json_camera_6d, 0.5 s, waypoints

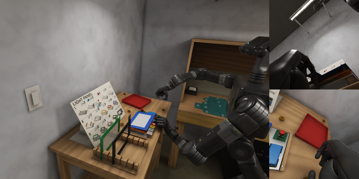R 222 82 1264, -6 92 38, -74 -30 61, 18, tips 17 24 107, 17 70 107, 6 43 74, -10 41 66, -22 39 59. L 137 221 1097, -94 -20 28, -4 88 47, 0, tips 17 -39 106, 20 -51 108, 7 -45 63, -10 -43 55, -22 -42 51. Base. Camera 656, 6 -93 -37
{"right": {"position": [0.222, 0.082, 1.264], "rotation": [-0.674, 0.240, -0.699, -0.736, -0.299, 0.607], "gripper": 0.018, "thumb": [0.017, 0.024, 0.107], "index": [0.017, 0.070, 0.107], "middle": [0.006, 0.043, 0.074], "ring": [-0.010, 0.041, 0.066], "little": [-0.022, 0.039, 0.059]}, "left": {"position": [0.137, 0.221, 1.097], "rotation": [0.338, -0.434, 0.835, -0.043, 0.879, 0.475], "gripper": 0.000, "thumb": [0.017, -0.039, 0.106], "index": [0.020, -0.051, 0.108], "middle": [0.007, -0.045, 0.063], "ring": [-0.010, -0.043, 0.055], "little": [-0.022, -0.042, 0.051]}, "base": [0.000, 0.000, 0.000]}

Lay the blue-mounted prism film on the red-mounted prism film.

{"right": {"position": [0.222, 0.082, 1.264], "rotation": [-0.674, 0.240, -0.699, -0.736, -0.302, 0.606], "gripper": 0.018, "thumb": [0.017, 0.024, 0.107], "index": [0.016, 0.070, 0.107], "middle": [0.006, 0.044, 0.073], "ring": [-0.010, 0.041, 0.065], "little": [-0.021, 0.039, 0.059]}, "left": {"position": [0.136, 0.231, 1.101], "rotation": [0.320, -0.440, 0.839, 0.119, 0.897, 0.425], "gripper": 0.000, "thumb": [0.020, -0.055, 0.095], "index": [0.023, -0.035, 0.095], "middle": [0.007, -0.045, 0.063], "ring": [-0.010, -0.043, 0.055], "little": [-0.021, -0.040, 0.052]}, "base": [0.000, 0.000, 0.001]}
